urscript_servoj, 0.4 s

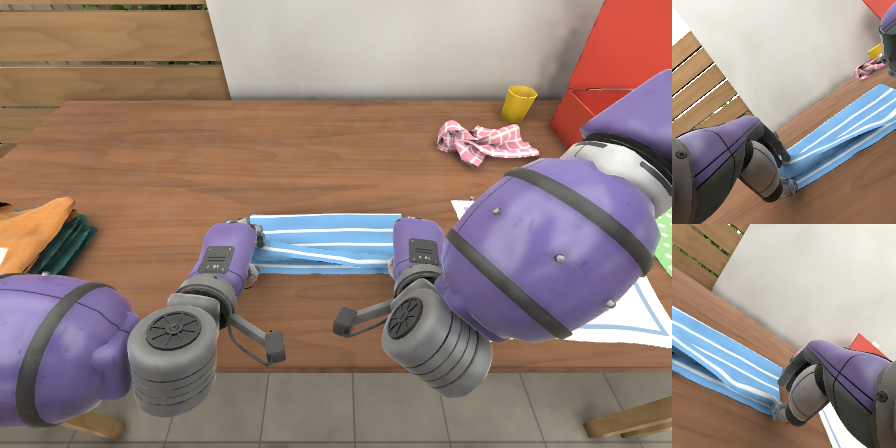R joints 135 18 -142 135 -162 99 -35, 475 -100 29, 44 -8 -89, 88 -14 45, 27, tips 15 26 125, 21 68 126, 4 68 125, -12 68 121. L joints 97 52 -106 138 -16 -88 101, 474 125 30, 52 0 -86, -86 0 -52, 27, tips 15 -26 125, 21 -68 126, 4 -67 125, -12 -68 122. Torso joints 332. Base. Head 0 49. Camera 191 0 429, 66 0 -75, 0 -100 0
servoj([2.3605, 0.3213, -2.4798, 2.3500, -2.8333, 1.7226, -0.6099]) # right
rq_move(183) # right
set_thumb([0.015, 0.026, 0.125]) # right
set_index([0.021, 0.068, 0.126]) # right
set_middle([0.004, 0.068, 0.125]) # right
set_ring([-0.012, 0.068, 0.121]) # right
servoj([1.6916, 0.9034, -1.8486, 2.4073, -0.2859, -1.5359, 1.7567]) # left
rq_move(184) # left
set_thumb([0.015, -0.026, 0.125]) # left
set_index([0.021, -0.068, 0.126]) # left
set_middle([0.004, -0.067, 0.125]) # left
set_ring([-0.012, -0.068, 0.122]) # left
set_torso([0.332])
set_base([0.000, 0.000, 0.0000])
set_head([-0.0009, 0.8509])

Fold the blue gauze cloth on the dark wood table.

servoj([2.4408, 0.3960, -2.4404, 2.4066, -2.7137, 1.5471, -0.6927]) # right
set_thumb([0.015, 0.025, 0.124]) # right
set_index([0.021, 0.068, 0.125]) # right
set_middle([0.004, 0.067, 0.125]) # right
set_ring([-0.012, 0.067, 0.121]) # right
servoj([1.7601, 0.9237, -1.7953, 2.4701, 0.0001, -1.5329, 1.7039]) # left
set_middle([0.004, -0.068, 0.126]) # left
